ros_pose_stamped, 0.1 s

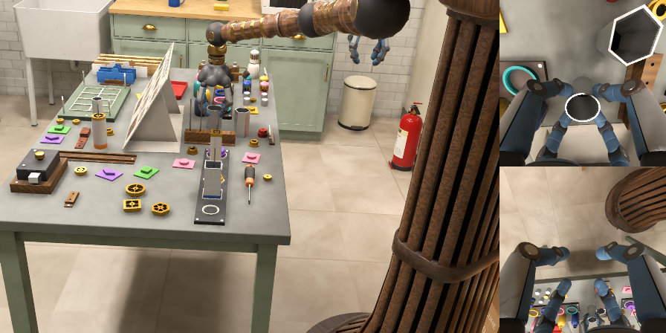R 525 -302 307, 0 0 -100, 0 100 0, 69, tips 0 -45 179, 44 0 179, 0 44 179, -44 0 179. L 854 112 74, 0 0 -100, -99 -11 0, 54, tips 0 37 178, 37 0 179, 0 -37 178, -37 0 179. Base. Camera -679 1238 872, 67 -57 -48, -62 -78 6
right_pose: {position: {x: 0.5252, y: -0.3017, z: 0.3074}, orientation: {x: 0.000, y: -1.000, z: 0.000, w: 0.001}}
right_gripper: {position: 0.0692}
right_thumb: {thumb_x: 0.0000, thumb_y: -0.0445, thumb_z: 0.1792}
right_index: {index_x: 0.0444, index_y: 0.0000, index_z: 0.1788}
right_middle: {middle_x: 0.0000, middle_y: 0.0443, middle_z: 0.1787}
right_ring: {ring_x: -0.0443, ring_y: 0.0000, ring_z: 0.1788}
left_pose: {position: {x: 0.8535, y: 0.1119, z: 0.0735}, orientation: {x: 0.746, y: -0.666, z: 0.000, w: 0.001}}
left_gripper: {position: 0.0542}
left_thumb: {thumb_x: 0.0000, thumb_y: 0.0366, thumb_z: 0.1784}
left_index: {index_x: 0.0367, index_y: 0.0002, index_z: 0.1785}
left_middle: {middle_x: 0.0002, middle_y: -0.0373, middle_z: 0.1785}
left_ring: {ring_x: -0.0368, ring_y: 0.0001, ring_z: 0.1787}
base: {forward: 0.0000, left: 0.0000, turn_left: 0.000}

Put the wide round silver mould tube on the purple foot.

right_pose: {position: {x: 0.5255, y: -0.3016, z: 0.3074}, orientation: {x: 0.000, y: -1.000, z: 0.000, w: 0.000}}
right_gripper: {position: 0.0690}
right_thumb: {thumb_x: 0.0000, thumb_y: -0.0445, thumb_z: 0.1793}
right_index: {index_x: 0.0445, index_y: 0.0000, index_z: 0.1791}
right_middle: {middle_x: 0.0000, middle_y: 0.0450, middle_z: 0.1790}
right_ring: {ring_x: -0.0450, ring_y: 0.0000, ring_z: 0.1791}
left_pose: {position: {x: 0.8526, y: 0.1123, z: 0.0802}, orientation: {x: 0.746, y: -0.666, z: 0.000, w: 0.000}}
left_gripper: {position: 0.0369}
left_thumb: {thumb_x: 0.0000, thumb_y: 0.0236, thumb_z: 0.1724}
left_index: {index_x: 0.0187, index_y: 0.0002, index_z: 0.1695}
left_middle: {middle_x: 0.0002, middle_y: -0.0193, middle_z: 0.1694}
left_ring: {ring_x: -0.0178, ring_y: 0.0001, ring_z: 0.1697}
